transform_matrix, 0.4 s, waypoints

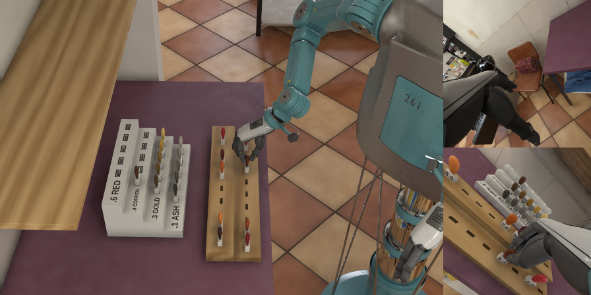R 251 -423 71, 5 -6 -100, 71 -70 8, 7, tips 15 35 125, 24 56 126, 6 57 126. L 373 169 270, 0 0 -100, -100 0 0, 96, tips 15 12 123, 21 -106 124, 4 -106 125. Base. Camera 1169 433 1247, -51 -54 -67, -72 69 0
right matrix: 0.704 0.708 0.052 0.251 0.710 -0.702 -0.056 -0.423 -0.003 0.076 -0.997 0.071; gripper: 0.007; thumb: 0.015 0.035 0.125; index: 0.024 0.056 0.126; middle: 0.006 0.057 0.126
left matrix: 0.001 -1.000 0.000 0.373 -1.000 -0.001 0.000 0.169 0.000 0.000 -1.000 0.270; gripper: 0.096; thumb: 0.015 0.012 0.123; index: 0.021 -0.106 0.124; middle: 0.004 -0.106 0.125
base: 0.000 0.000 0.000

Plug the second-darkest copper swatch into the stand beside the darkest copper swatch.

right matrix: 0.704 0.708 0.051 0.261 0.710 -0.702 -0.055 -0.429 -0.003 0.075 -0.997 0.113; gripper: 0.000; thumb: 0.017 0.055 0.117; index: 0.022 0.047 0.122; middle: 0.006 0.049 0.121
left matrix: 0.001 -1.000 0.000 0.373 -1.000 -0.001 0.000 0.169 0.000 0.000 -1.000 0.269
